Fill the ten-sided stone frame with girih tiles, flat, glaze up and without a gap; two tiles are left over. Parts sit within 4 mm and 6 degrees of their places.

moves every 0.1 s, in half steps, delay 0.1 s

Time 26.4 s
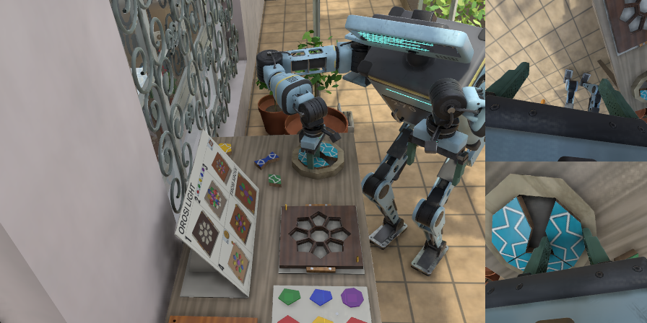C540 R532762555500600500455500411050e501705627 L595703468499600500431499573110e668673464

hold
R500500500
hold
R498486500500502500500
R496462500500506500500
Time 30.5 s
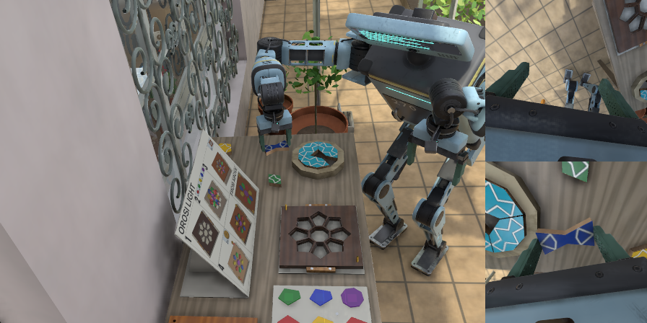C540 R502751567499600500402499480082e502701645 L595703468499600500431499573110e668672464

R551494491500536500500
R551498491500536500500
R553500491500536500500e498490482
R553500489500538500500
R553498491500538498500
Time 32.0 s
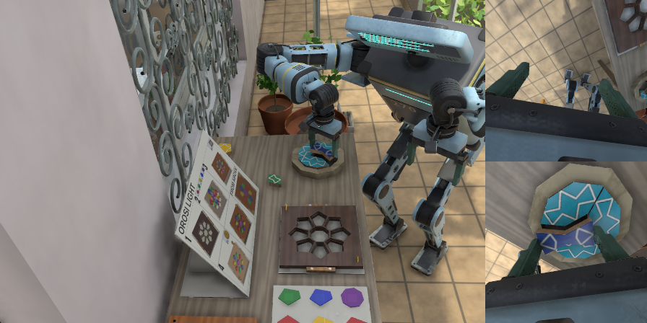C540 R541754560500600500428500570082e501697627 L595703468499600500431499573110e668673464

R500506500
hold
hold
hold
R498504500500500502500
R498506502500498502500
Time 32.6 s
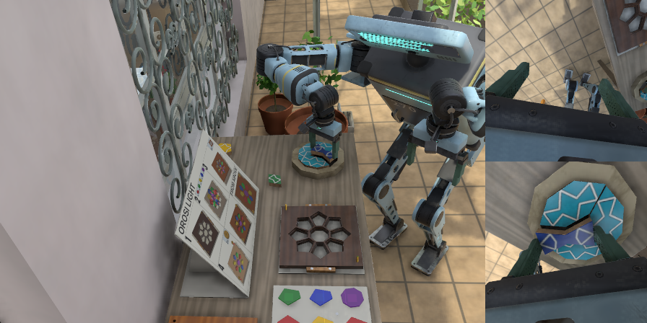C540 R541756560500600500429500570082e501699627 L595703468499600500431499573110e668673464

R500506502
R500506500
R500508500
R500510500
R500512500502500502500
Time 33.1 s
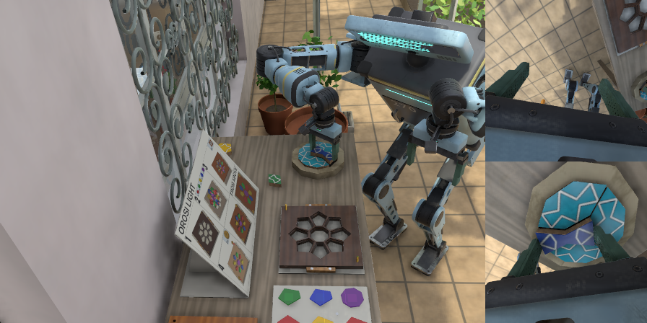C540 R541758561499600500428500570082e501700627 L595703468499600500431499573110e668673464

R500514500502500504500
R500512500505500506500
R500510500507500505500
R500504500504500504500
hold
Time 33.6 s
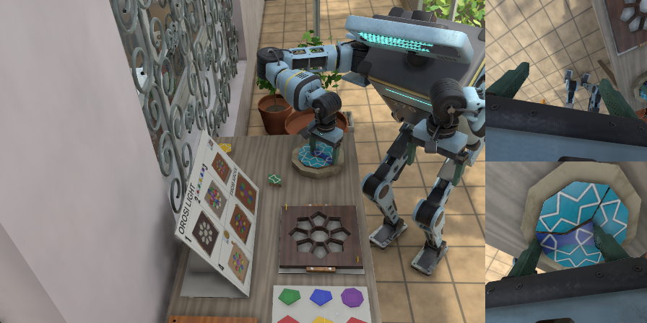C540 R541761561496600504428494569082e501700623 L595703468499600500431499573110e668673464

R500500500
hold
R500500500500500500511
hold
hold
hold
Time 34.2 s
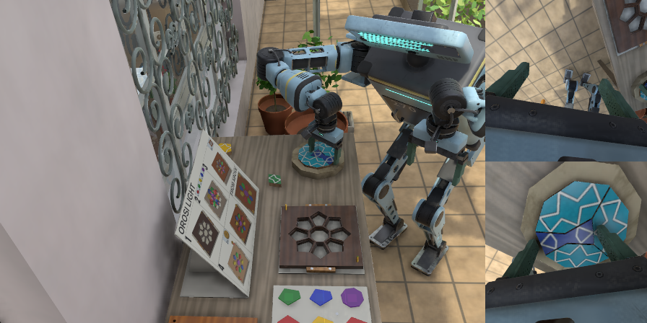C540 R541761561495600504428494569093e501700623 L595703468499600500431499573110e668673464

R500496500
R500476500
R502452502
R507430511e503460512
R514416521e506450516
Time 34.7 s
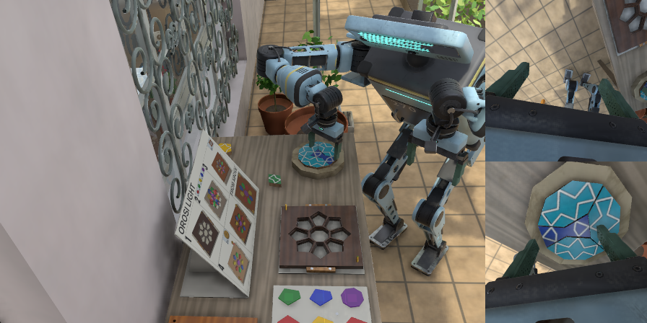C540 R542751562495600504428494569093e502695625 L595703468499600500431499573110e668673464

R519416532
R524424538
R522442536
R517458528
R510478515
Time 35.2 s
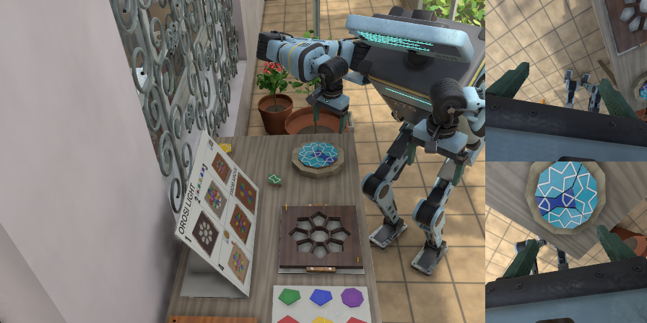C540 R547733571495600504428494569093e504686630 L595703468499600500431499573110e668673464

hold
hold
hold
R500500500
hold
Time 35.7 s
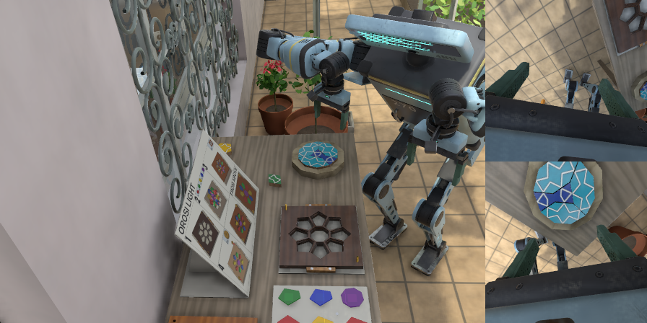C540 R548732571495600504428493569093e504685630 L595703468499600500431499573110e668673464

hold
hold
hold
hold
hold
